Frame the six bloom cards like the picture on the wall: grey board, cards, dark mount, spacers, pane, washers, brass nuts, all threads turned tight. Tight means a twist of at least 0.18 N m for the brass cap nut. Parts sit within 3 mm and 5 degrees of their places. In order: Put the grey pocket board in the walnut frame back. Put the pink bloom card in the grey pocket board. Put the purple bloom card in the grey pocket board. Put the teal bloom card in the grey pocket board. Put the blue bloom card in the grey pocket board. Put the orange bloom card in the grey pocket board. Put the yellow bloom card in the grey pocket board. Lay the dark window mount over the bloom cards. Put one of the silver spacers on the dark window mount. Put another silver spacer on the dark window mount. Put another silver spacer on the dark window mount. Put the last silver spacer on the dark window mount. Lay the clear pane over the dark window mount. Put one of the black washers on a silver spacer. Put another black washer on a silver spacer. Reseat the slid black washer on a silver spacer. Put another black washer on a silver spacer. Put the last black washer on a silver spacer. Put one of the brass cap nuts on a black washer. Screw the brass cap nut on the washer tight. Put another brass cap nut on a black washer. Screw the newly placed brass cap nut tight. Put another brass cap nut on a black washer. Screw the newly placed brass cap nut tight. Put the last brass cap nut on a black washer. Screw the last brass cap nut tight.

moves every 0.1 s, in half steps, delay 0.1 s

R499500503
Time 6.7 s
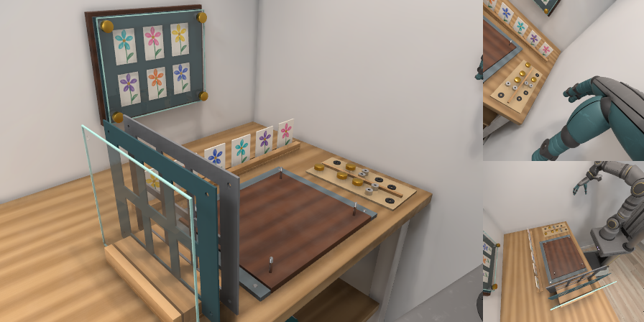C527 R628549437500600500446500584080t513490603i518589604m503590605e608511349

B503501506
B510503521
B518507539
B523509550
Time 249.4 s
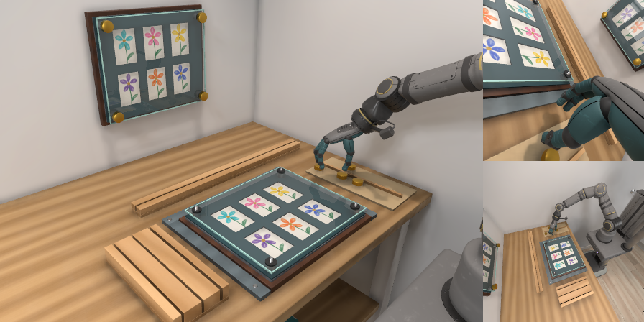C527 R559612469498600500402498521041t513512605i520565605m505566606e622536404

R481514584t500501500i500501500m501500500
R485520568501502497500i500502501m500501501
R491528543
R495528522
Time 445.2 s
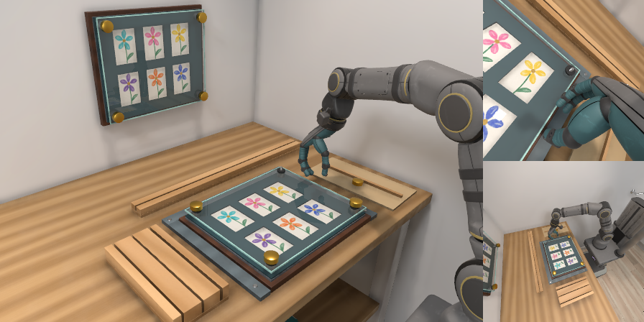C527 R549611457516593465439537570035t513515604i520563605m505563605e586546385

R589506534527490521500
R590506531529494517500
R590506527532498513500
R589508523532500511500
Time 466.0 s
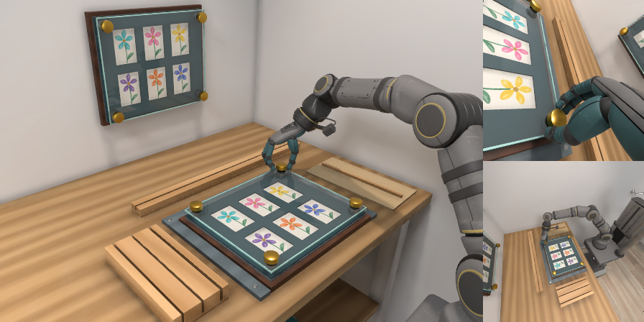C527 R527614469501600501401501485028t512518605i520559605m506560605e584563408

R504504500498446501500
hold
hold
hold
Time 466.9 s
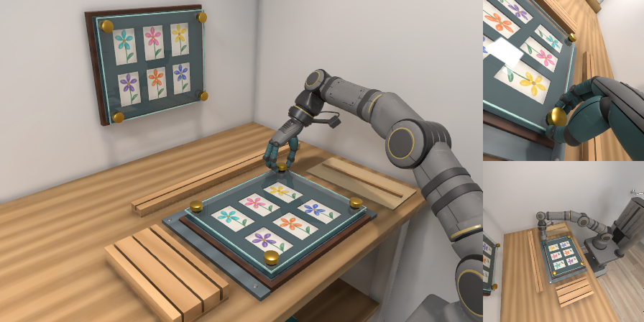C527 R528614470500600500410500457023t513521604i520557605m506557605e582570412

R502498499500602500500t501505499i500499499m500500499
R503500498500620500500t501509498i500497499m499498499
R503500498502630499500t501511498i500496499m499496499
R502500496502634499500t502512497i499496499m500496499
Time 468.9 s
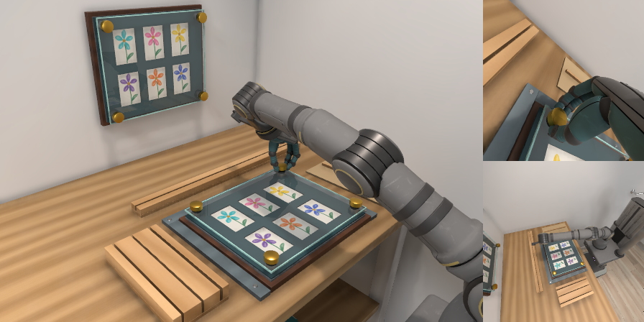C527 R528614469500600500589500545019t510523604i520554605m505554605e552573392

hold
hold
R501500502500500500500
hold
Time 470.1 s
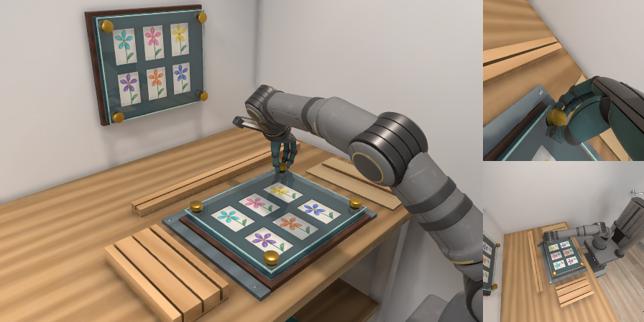C527 R528614470500600500549500587023t512520605i520556605m505555605e560555378

R499502498500370500500i500502500
R500500500501376502500i500501500
R500496500501384502500m500502500
R501496502501392502500i500501501
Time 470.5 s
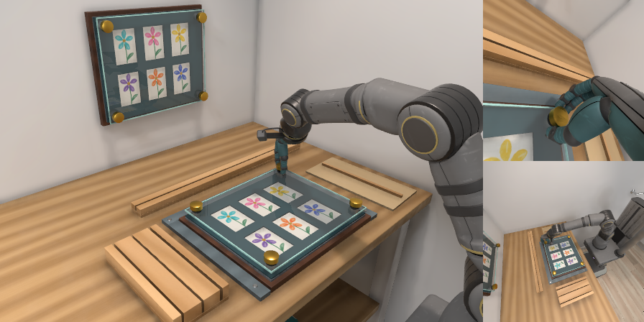C527 R528615469501600499479501598026t512519605i520558605m505558605e575547380

R499494503501396502500
R500496504502394503500t501500500
R499496506499384503500m500500501
R498496504499376503500
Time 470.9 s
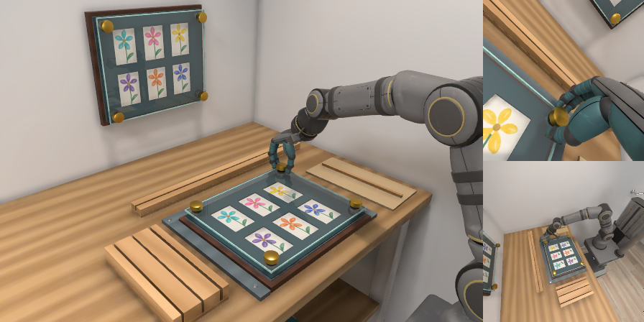C527 R528615469502600500428501570027t512519605i520559606m505559605e584547388

R498496504499370503500
R499498503499368506500
R501498502498370504500
R501500502498376504500
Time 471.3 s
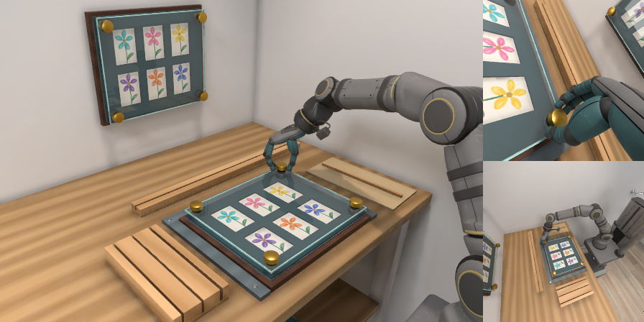C527 R527614469502600501401502515028t513519605i520559606m505559606e586554399

R503500501498408501500
R504502500498446501500
hold
hold
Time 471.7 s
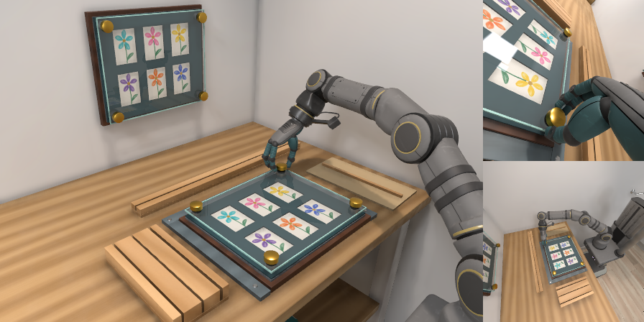C527 R528614470500600500409500458028t513519605i520559606m505559606e582571412

hold
Rm500501500
Rt500505500i500494500m500495500
R500500500500502500500t500504499i500497499m500498499
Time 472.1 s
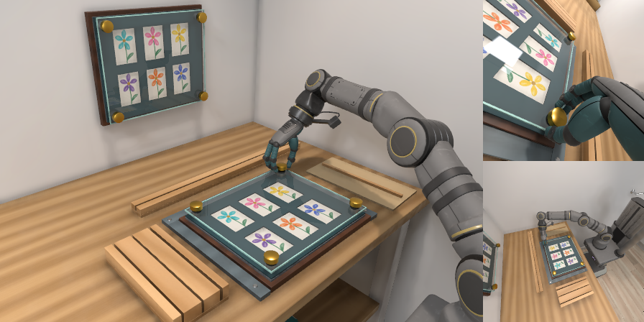C527 R528614469500600500410500456026t513520605i520558606m505559606e582572413

R500500500500516500500t500501500i500497500m500498500
R498498501500552500500t500502500i500498500m500499500
R500498500500588500500t500506499i500496499m500497499
R502500499500618500500t500508499i500496499
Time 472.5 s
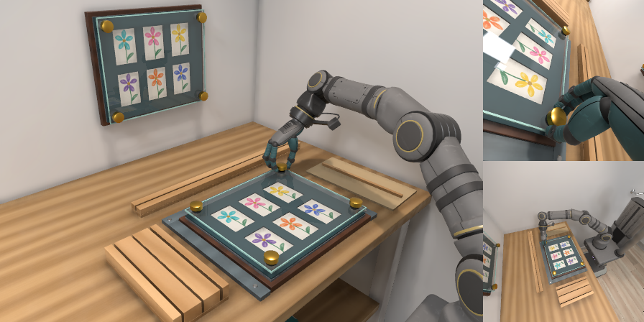C527 R527614470500600500404500470023t513520605i520556606m505556605e583568411

R503500498500634500500t501509498i499496499m500497499
R503500498500642500500t503509498i499496499
R503500498503642501500t504510498i499495499m500497500
R502500499503634501500t505510498m500496499
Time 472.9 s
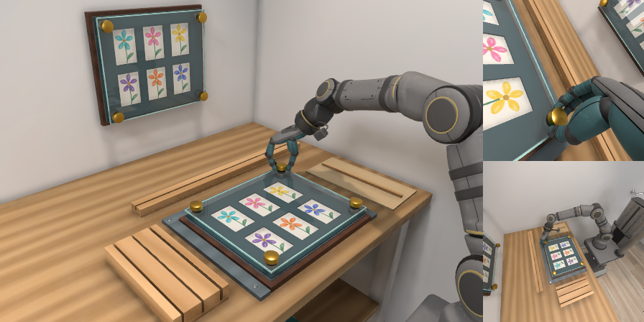C527 R528615470501600499414502551019t510523604i520555605m505554605e585549391

R501498497503624501500t505511497i499493498
R499498498501618502500t505512497i499492498m500494498
R499500498503618501500i498491498
R497500499503626501500i498490497
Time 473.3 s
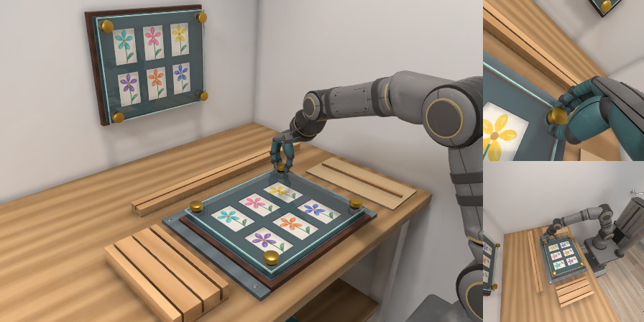C527 R528615469500600498458502591018t511524604i520556606m505554605e580546383

R497498499503636498500t505511497
R497496502503644498500
R496496500504646495500
R496496500504644495500
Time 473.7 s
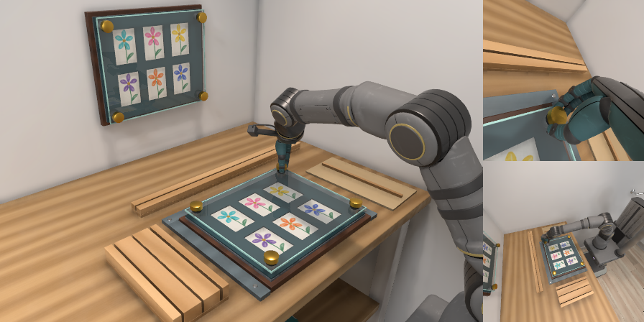C527 R528615469499600498541502591018t512522604i520554605m505553604e562554379

R496496500502638496500t504514496i499493498m500497498
R496498498502604496500
R497500499501562497500
hold
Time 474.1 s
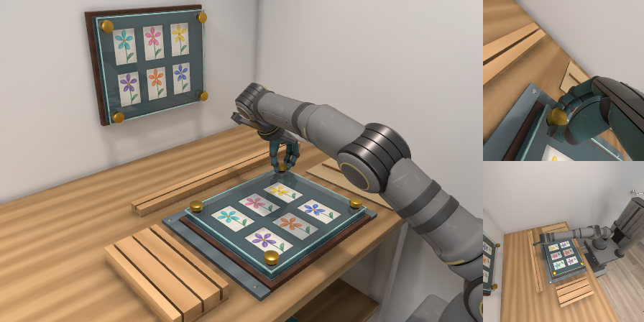C527 R528615469500600500585500553018t511523604i520554605m505553604e553568388

hold
hold
R498498501t507513497m500495498
hold
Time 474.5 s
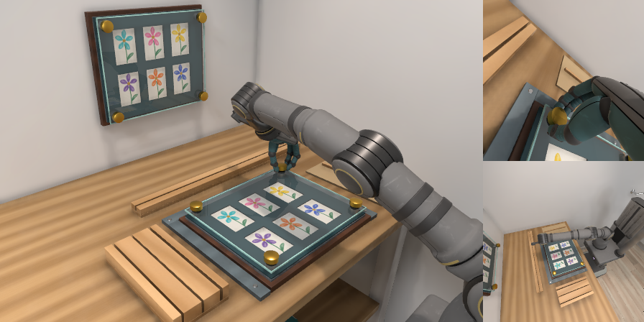C527 R528615469500600500588500547018t511523604i520555605m505554604e552572391

R501500502500500500500
hold
hold
hold
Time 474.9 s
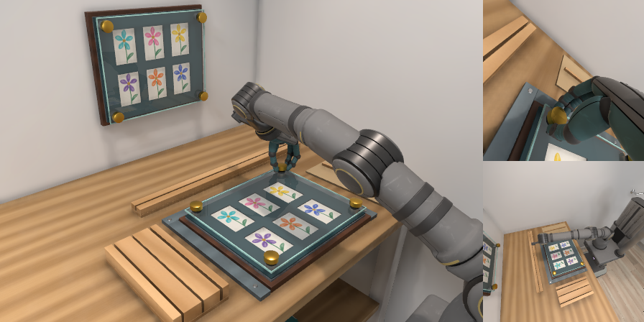C527 R528615469500600500589500546018t513523604i520555605m505553604e552571391

R499498503502460499500t503510498i499494499m500497499
R498498504502420499500t501503500i500498500m500499500
R498496501500384500500t500499500i500501500m500501500
R498498501499366498500i500502500m500502500
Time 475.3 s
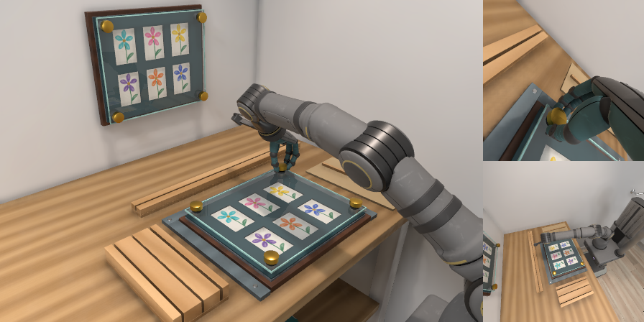C527 R528615469499600500575500566020t512521605i520555606m505553604e553566386

R497500499499358498500t500499500i500502500m500502500
R498502497500354500500t500499500i500503500m500502500
R499500498503360501500m500502500
R500498500503370501500
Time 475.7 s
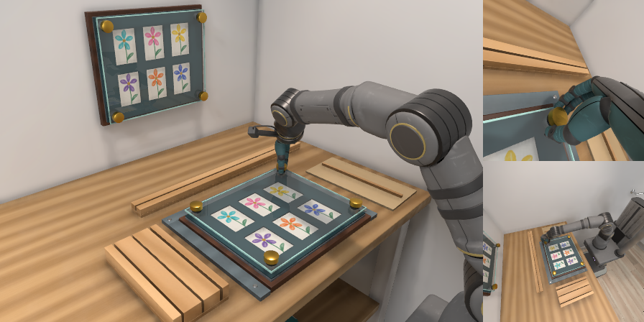C527 R528615469500600498497502600025t513519605i520558606m505556605e570548379

R498498501503380501500i500502500
R499496503503386501500
R500496504501382502500t499499499m500500499
R500496504501374502500i500499500
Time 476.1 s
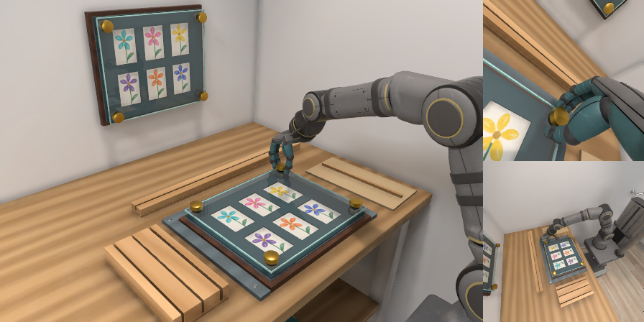C527 R528615469502600499436502577027t513519605i520560606m505558604e582547385

R498496504500366504500i500499500
R498496501500358504500
R498496501499358506500
R501496502499360503500m500500501
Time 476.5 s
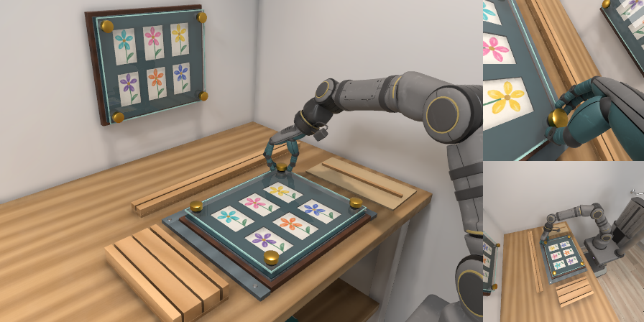C527 R527614469501600500401501511028t513518604i520559606m505558604e587555400

R504500502499386503500i500501500m500501501
R506502501498428501500t500501501
hold
Rt500501500
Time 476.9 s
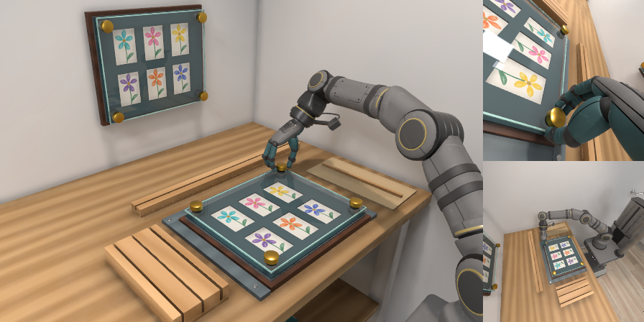C527 R527614470500600500407500464028t512518604i520560606m505558605e584568410

hold
Rm500501501
Rt500503500i500496500m500498501
Rt500505500i500494499m500496500
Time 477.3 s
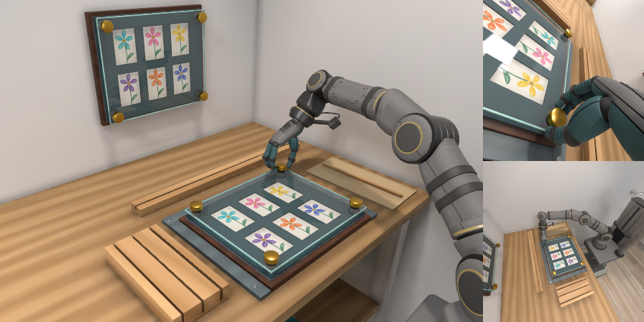C527 R528614469500600500408500461027t513519604i520559606m505559605e583570412

R500500500500508500500i500495500m500495500
R500500500500544500500t500502499i500499499m500499499
R500500500500586500500t501507498i500498499m500498499
R502500499500620500500t501512497i499495499m500496498
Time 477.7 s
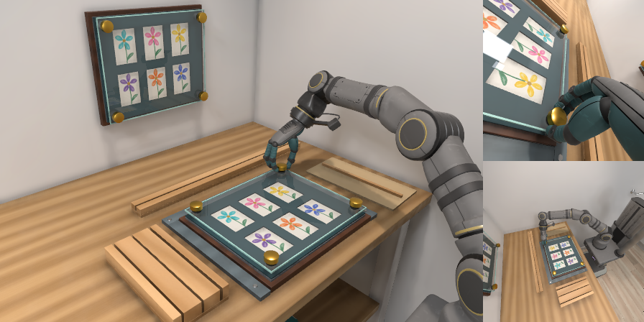C527 R527615470500600500402500480022t512521604i520556605m505555605e586563408

R503500498502636499500t502513497i499495499
R503500498502642499500t503513497i499494499m500495499
R502498499503640501500t504513497i499493498
R502498499502632503500m500495498
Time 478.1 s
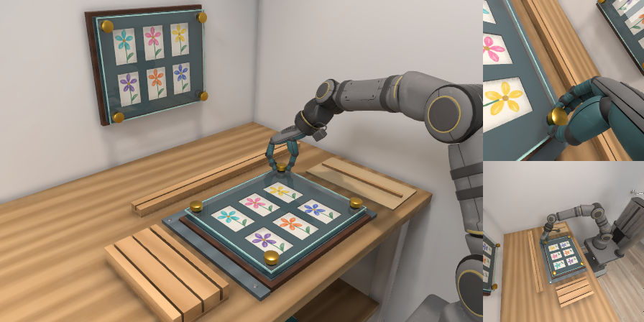C527 R528615470502600499411502545019t511523604i520555605m505554605e587551395

R501498497502622503500
R499500498501616502500
R499500498502616499500
R497498499502624499500
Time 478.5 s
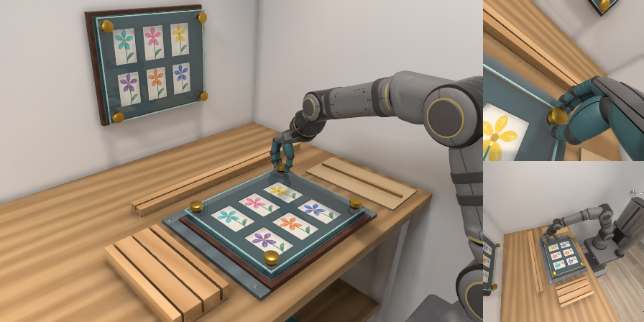C527 R528615469500600498459501591018t511524604i520556605m506554604e580546383

R497498499503634498500t505511497m499494498
R498498501505642497500
R498496501505646497500
R497496502505642497500
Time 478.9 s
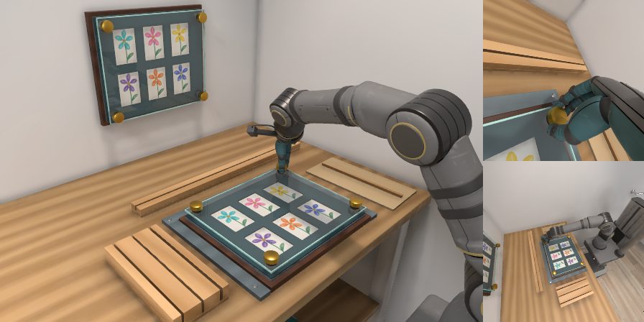C527 R528615469499600499541502591018t512523604i520555605m505553604e562554380

R497496502502638496500m500497499
R497498499501608497500
R497500499501566497500
hold
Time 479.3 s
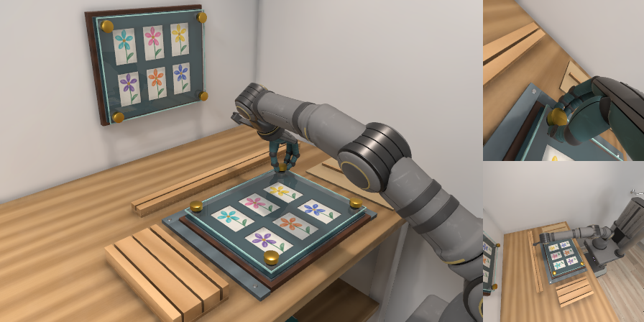C527 R528615469500600500587500549018t511522604i520554605m505553604e553570390

Rt506513497
hold
hold
R501500502
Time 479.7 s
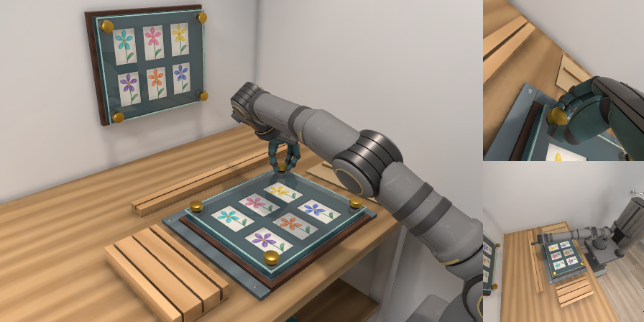C527 R528615469500600500589500545018t511523604i520555605m505553604e552572392

hold
hold
hold
R499498503500458500500t505510498i499494499
R499498503500416500500t502504499i500498499m500499499
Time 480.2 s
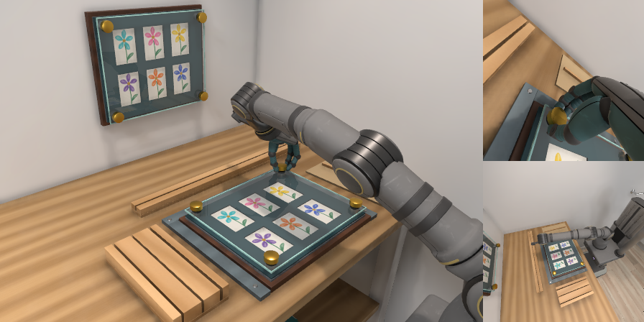C527 R528615469500600500589500546018t512523604i520555605m505553604e552571391

R498498501500382500500t500500499i500501500m500501500
R498500501500370500500t500499500i500501500m500502500
R497500499500366500500t500499500i500502500m500502500
R499500498502366499500t499499500i500503500m500502500
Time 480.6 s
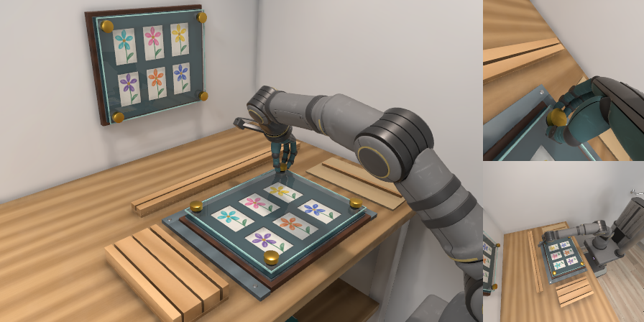C527 R528615470500600499546501589023t512520604i520556605m505555604e562554379

R499500498502370499500m500502500
R499498498503376501500m500503500
R500498500501386502500t501500500
R501496502501394502500i500501500m500501500
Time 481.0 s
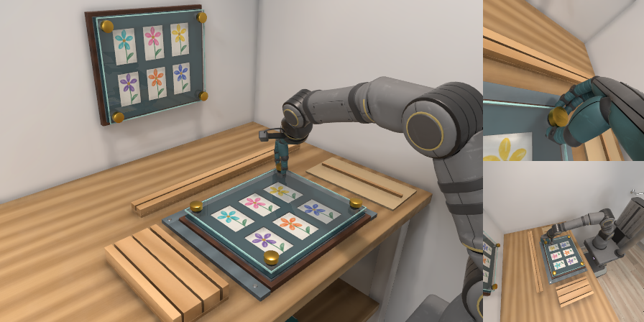C527 R528615469500600499477501597026t512519604i520558605m505558604e576546380

R500496504503396501500
R500496504501392502500
R499496503501382502500m500501501
R498496504499374503500m501501501
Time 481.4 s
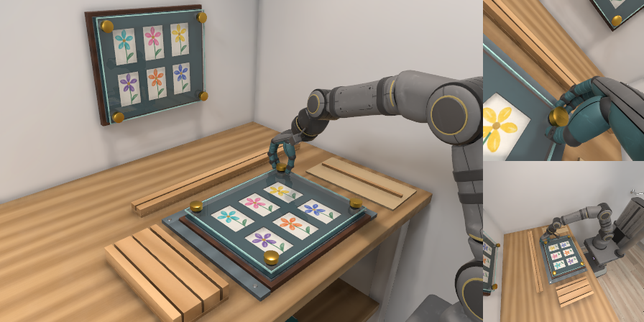C527 R528615469502600500432501573027t512519604i520559605m505558604e583547386

R497496502499368503500
R499498503498366504500
R501498502498372504500
R501500502498382504500
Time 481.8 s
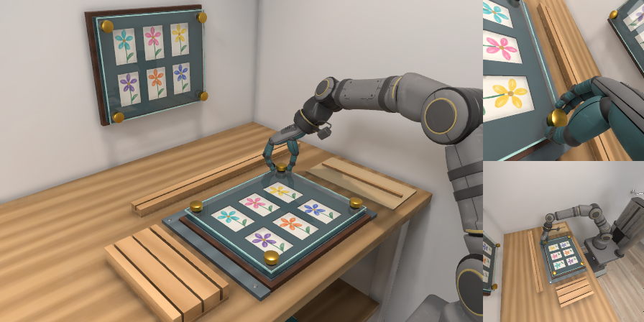C527 R527614469501600500400501502028t513519604i520560605m506559605e587559405

R503500501499410503500
R504502500500446500500
hold
hold
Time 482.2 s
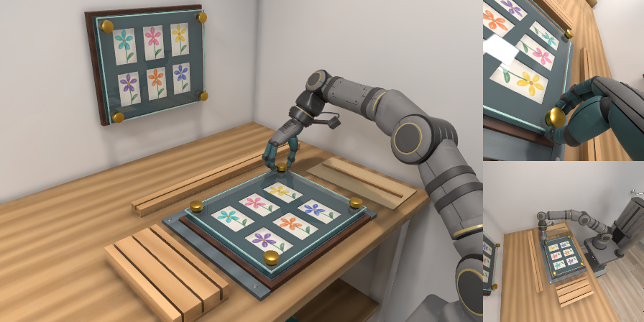C527 R527614470500600500410500457028t513519604i520560605m506559605e583572413

hold
hold
Rt500503500i500498500m500497500
R500500500498508501500t500505500i500496500m500495500
R498500501500536500500
